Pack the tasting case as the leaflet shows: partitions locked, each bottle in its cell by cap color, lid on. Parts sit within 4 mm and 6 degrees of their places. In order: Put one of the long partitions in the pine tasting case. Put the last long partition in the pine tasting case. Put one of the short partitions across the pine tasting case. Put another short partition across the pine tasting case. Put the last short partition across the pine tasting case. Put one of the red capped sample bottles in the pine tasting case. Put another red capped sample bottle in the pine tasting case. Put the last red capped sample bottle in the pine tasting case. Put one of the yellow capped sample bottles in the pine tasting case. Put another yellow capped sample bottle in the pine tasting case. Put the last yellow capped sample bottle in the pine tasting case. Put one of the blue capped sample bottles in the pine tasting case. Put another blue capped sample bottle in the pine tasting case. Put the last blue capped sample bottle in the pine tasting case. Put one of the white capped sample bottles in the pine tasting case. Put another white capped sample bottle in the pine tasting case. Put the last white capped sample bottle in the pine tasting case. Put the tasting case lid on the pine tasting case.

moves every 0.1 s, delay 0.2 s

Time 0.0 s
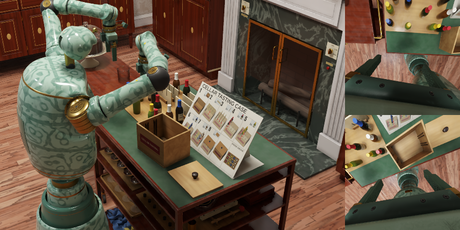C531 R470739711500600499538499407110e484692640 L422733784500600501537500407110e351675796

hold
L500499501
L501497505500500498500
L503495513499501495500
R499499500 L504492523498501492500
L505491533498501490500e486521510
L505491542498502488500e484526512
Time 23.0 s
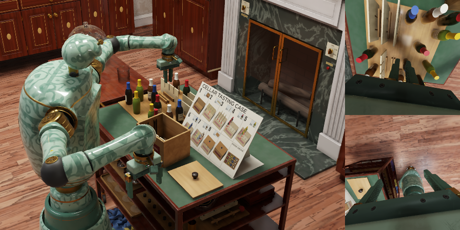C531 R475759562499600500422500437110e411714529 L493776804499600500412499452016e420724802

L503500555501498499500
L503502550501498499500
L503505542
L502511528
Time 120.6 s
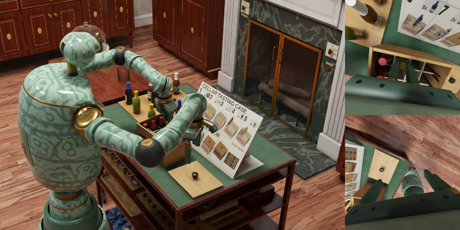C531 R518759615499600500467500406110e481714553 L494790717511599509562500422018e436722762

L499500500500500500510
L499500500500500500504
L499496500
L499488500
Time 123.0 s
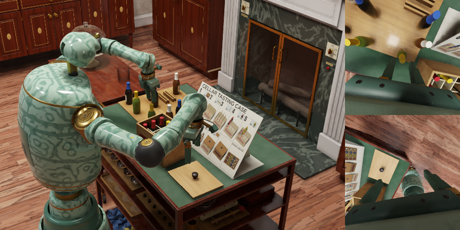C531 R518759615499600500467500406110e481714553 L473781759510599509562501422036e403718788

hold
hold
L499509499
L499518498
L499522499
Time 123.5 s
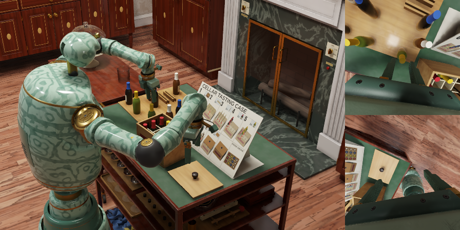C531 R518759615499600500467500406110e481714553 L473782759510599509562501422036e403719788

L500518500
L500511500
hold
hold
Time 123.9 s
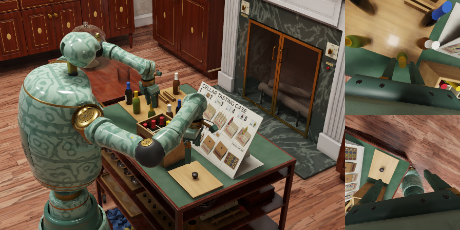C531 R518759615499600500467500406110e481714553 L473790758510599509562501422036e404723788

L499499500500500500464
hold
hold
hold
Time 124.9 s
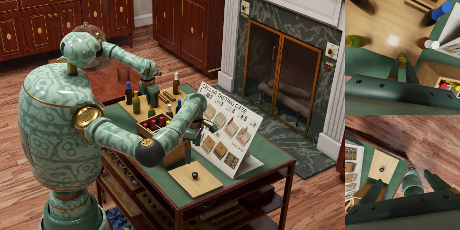C531 R518759615499600500467500406110e481714553 L473786758510599509562501422018e404721788

L499446499500501500500
L500445497
L503448487
L505454475
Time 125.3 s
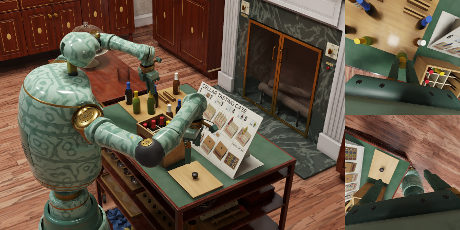C531 R518759615499600500467500406110e481714553 L472765758510599509562501421018e403710787

L508467462
L510480452
L512489447e531486475
L512492447e530489474
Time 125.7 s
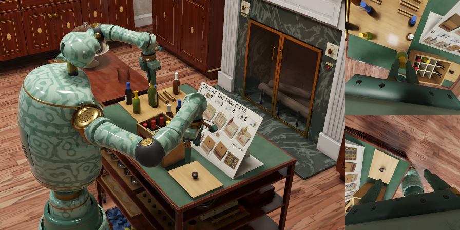C531 R518759615499600500467500406110e481714553 L476751743510599509562501422018e411698780

L511493447e530488470
L510492448e528488468
L509495453
L508499461500500499500
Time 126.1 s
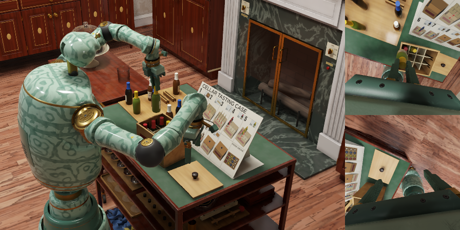C531 R518759615499600500467500406110e481714553 L481748721510599509562501422018e424693768

L506507475
L503512487
L500512496
L499508500
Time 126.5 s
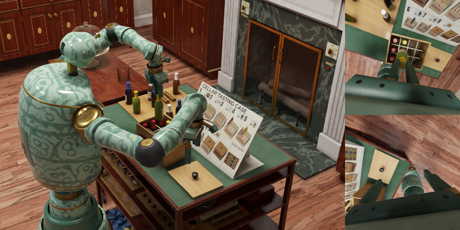C531 R518759615499600500467500406110e481714553 L484750709510599509562501422018e430693760

L499504500
L499501500
hold
hold
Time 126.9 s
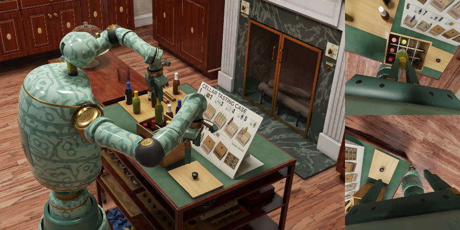C531 R518759615499600500467500406110e481714553 L484753709510599509562501422018e431694760

L500505500
L501510500500499500500
L501513500
L500513499
L499518499
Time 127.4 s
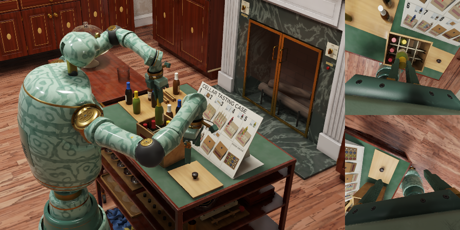C531 R518759615499600500467500406110e481714553 L484756709510599509563501422018e432697760

L499522500
L499522500
L499518500
L499514500
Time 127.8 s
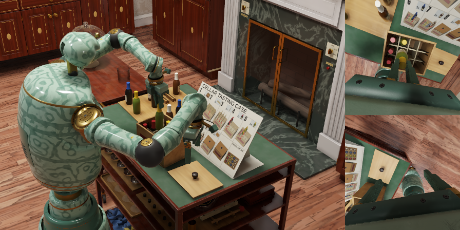C531 R518759615499600500467500406110e481714553 L484765709510599509563501422018e433702761

L499514500
L499519500
L499525500e504521502
L499530499e505524501
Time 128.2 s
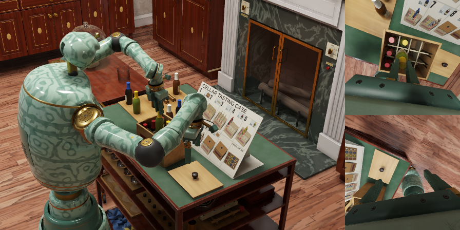C531 R518759615499600500467500406110e481714553 L484772709510599509563501422018e434706761

L500531500
L500527500
L499521500
L499514500
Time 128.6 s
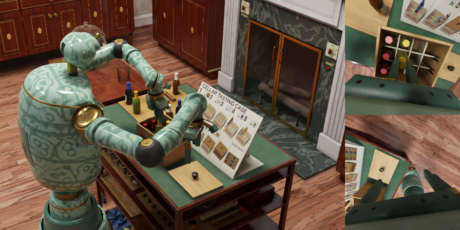C531 R518759615499600500467500406110e481714553 L484785709510599509562500422018e436715761

L499509500
L499505500
hold
hold
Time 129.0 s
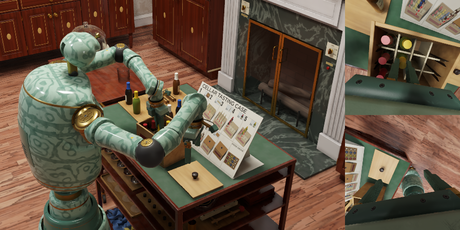C531 R518759615499600500467500406110e481714553 L484790709511599509562500422018e437718761

hold
L500499500
hold
hold
hold
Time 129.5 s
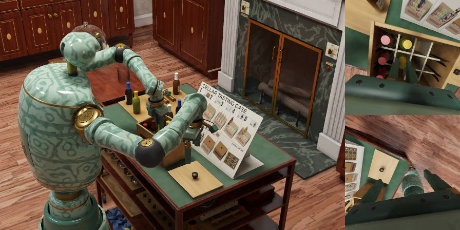C531 R518759615499600500467500406110e481714553 L484790709510599509562500422018e437718761

L499500500500500499510
L499500500500500500504
L500499500500500500500
L500493500
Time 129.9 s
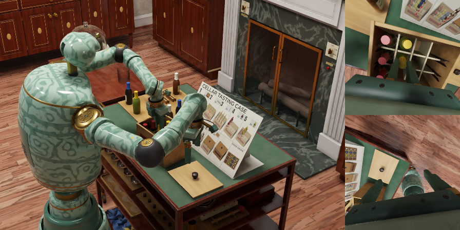C531 R518759615499600500467500406110e481714553 L484790709511599509562500422022e437718761

L499483500
L498469500
L498456500500500500514
L494458512
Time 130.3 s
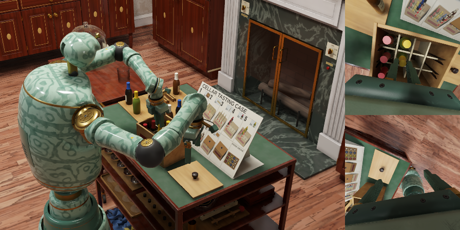C531 R518759615499600500467500406110e481714553 L484783709511599509562500422022e436714762

L488469528
L483484542
L480496550500500501500
L479502553
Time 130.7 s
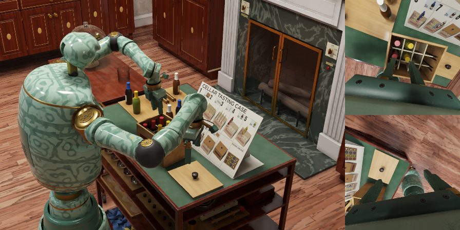C531 R518759615499600500467500406110e481714553 L480770719511599509562500422036e427705769

L479503552e461512533
L479504552
L479504553
L478504553
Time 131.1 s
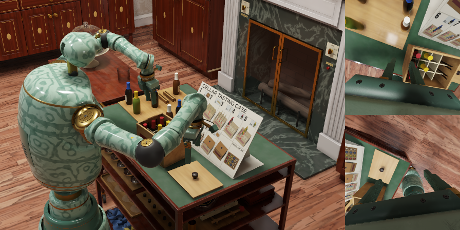C531 R518759615499600500467500406110e481714553 L471771741510599509562500422036e411709784

L478503552
L479503552
L479503552
L479503551
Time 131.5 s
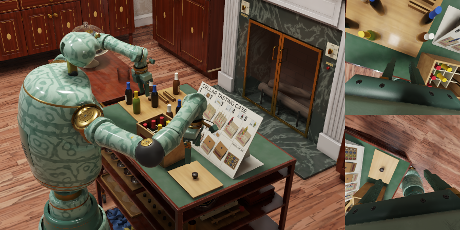C531 R518759615499600500467500406110e481714553 L462772763510599509562501422036e392714792

L480503551
L481504547
L483506541
L489510529
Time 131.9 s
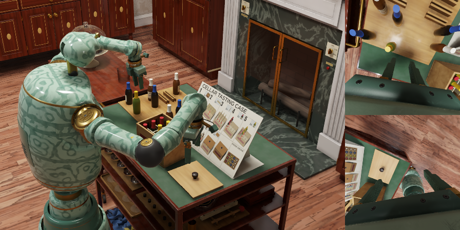C531 R518759615499600500467500406110e481714553 L454774784509599509562501422036e377718795

L494515516
L498514506
L499510501
L500505499
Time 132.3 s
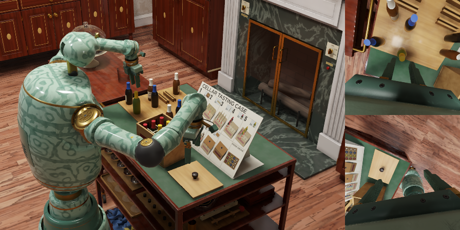C531 R518759615499600500467500406110e481714553 L450779793509599509562501422036e373720795

L500502499
hold
L499500500
hold
hold
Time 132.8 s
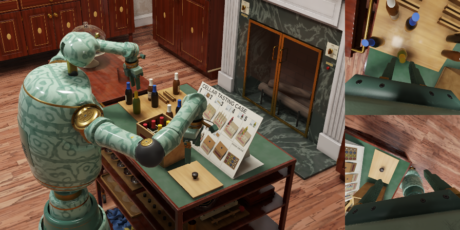C531 R518759615499600500467500406110e481714553 L450781793509599509562502422036e373721795

L500509499
L500518499
L500521499
L500519500
L500511500
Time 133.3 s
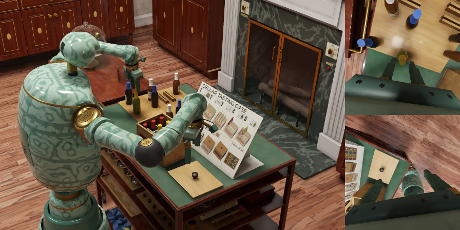C531 R518759615499600500467500406110e481714553 L451787792509599509562502422036e374723795

hold
hold
L499500500500500500464
hold
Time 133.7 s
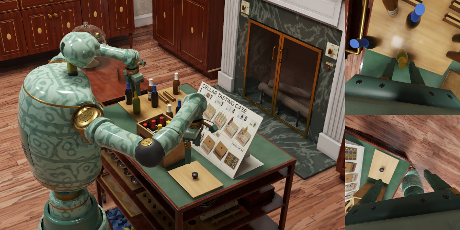C531 R518759615499600500467500406110e481714553 L451790792509599509562502422036e374724795

hold
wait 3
L500490500
L500478500
L500463499
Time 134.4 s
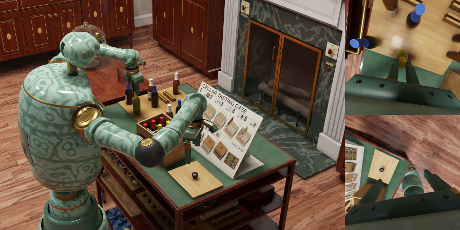C531 R518759615499600500467500406110e481714553 L451790792509599509562502422018e374724795

L499453499
L500447499500501499500
L501446497
L503448488
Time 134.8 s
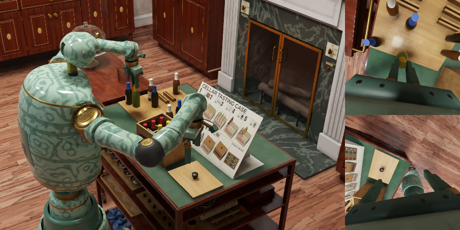C531 R518759615499600500467500406110e481714553 L450774792509599509562502422018e373718795

Re500501500 L506454477e512476497
L509468464500500500500
L511482453
L513492448
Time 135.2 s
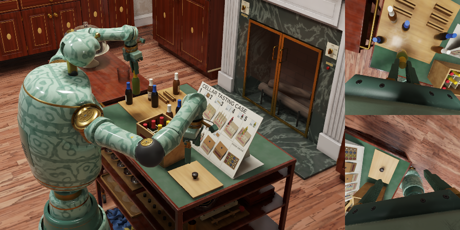C531 R518759615499600500467500406110e481714553 L452754786510599509562501422018e377709794

L513494448
L513495448
L513495447
L513495446
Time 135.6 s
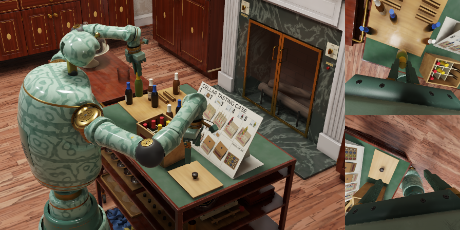C531 R518759615499600500467500406110e481714553 L458751765510599509562501422018e389703791

L513495447
L513495448
L513495447
L513495447
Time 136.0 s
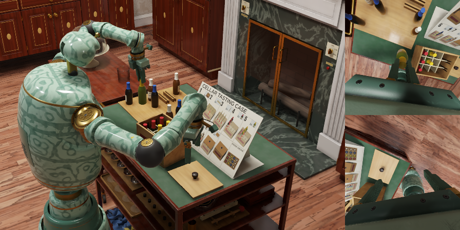C531 R518759615499600500467500406110e481714553 L464749742510599509562501422018e404696783

L513495447
L513495448
L512496450
L511498455
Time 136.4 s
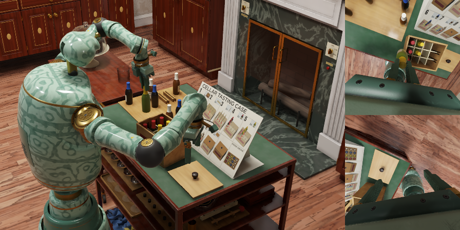C531 R518759615499600500467500406110e481714553 L469748720510599509562501422018e419689770

L509502462e522499473
L506508476
L503513489
L501511497
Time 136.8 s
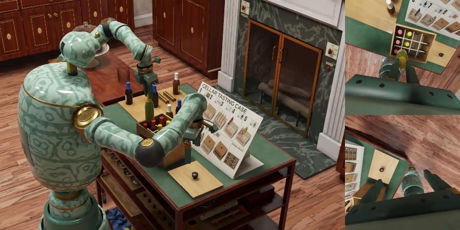C531 R518759615499600500467500406110e481715553 L474748703510599509562501422018e428688758

L500507499500500500500
L500503500
L500501500
hold
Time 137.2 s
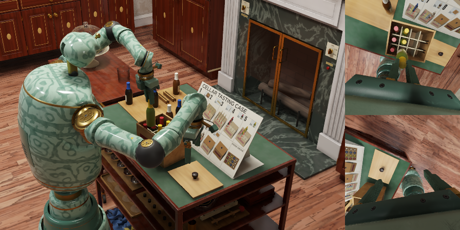C531 R518759615499600500467500406110e481715553 L474753701510599509562501422018e430690758

hold
L499499500
hold
L499500500
L500504500
L500509499
